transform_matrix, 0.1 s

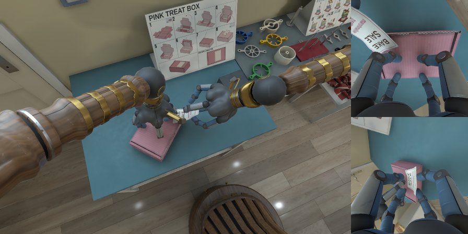R 632 157 138, 33 54 -77, -94 13 -31, 48, tips 0 -34 179, 38 0 177, 0 33 179, -33 0 178. L 651 309 89, 2 2 -100, -100 4 -2, 69, tips 0 42 178, 41 0 179, 4 -47 182, -51 5 182. Base. Camera 384 326 763, 35 -13 -93, -31 -95 2
right matrix: 0.066 -0.941 0.332 0.632 -0.828 0.134 0.544 0.157 -0.556 -0.311 -0.771 0.138; gripper: 0.048; thumb: 0.000 -0.034 0.179; index: 0.038 0.000 0.177; middle: 0.000 0.033 0.179; ring: -0.033 0.000 0.178
left matrix: -0.040 -0.999 0.021 0.651 -0.999 0.040 0.022 0.309 -0.023 -0.020 -1.000 0.089; gripper: 0.069; thumb: 0.000 0.042 0.178; index: 0.041 0.000 0.179; middle: 0.004 -0.047 0.182; ring: -0.051 0.005 0.182
base: 0.000 0.000 0.000

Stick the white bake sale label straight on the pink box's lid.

right matrix: 0.039 -0.965 0.261 0.665 -0.849 0.106 0.517 0.128 -0.527 -0.241 -0.815 0.148; gripper: 0.069; thumb: 0.000 -0.044 0.179; index: 0.059 0.000 0.175; middle: 0.000 0.045 0.179; ring: -0.044 0.000 0.178
left matrix: -0.039 -0.999 0.022 0.641 -0.999 0.039 0.020 0.300 -0.021 -0.021 -1.000 0.086; gripper: 0.065; thumb: 0.000 0.042 0.179; index: 0.042 0.000 0.179; middle: 0.001 -0.042 0.179; ring: -0.045 0.002 0.179
base: 0.000 0.000 -0.001
